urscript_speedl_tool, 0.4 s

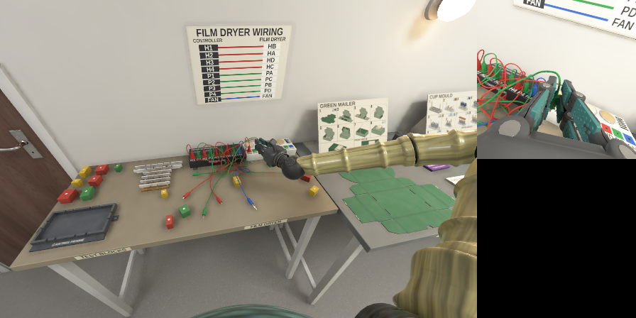R 99 468 708, -45 14 88, 89 0 45, 12. Base. Head -17 38. Camera 609, 0 62 79, 100 0 0

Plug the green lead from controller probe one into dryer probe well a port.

speedl(in_tool([-0.041, 0.058, 0.153, 0.01, 0.04, 0.01]), a=5)
rq_move(255)
set_base([0.000, 0.000, -0.002])
set_head([0.00, 0.00])
